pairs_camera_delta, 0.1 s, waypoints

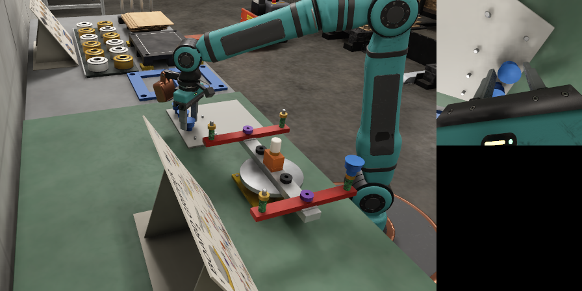R -95 -76 1225, -4 84 54, -45 47 -76, 55. Base. Camera 632, 4 -84 -54

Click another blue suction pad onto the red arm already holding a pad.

grip=-25 | base forward=+0 left=+0 turn_left=+0.0
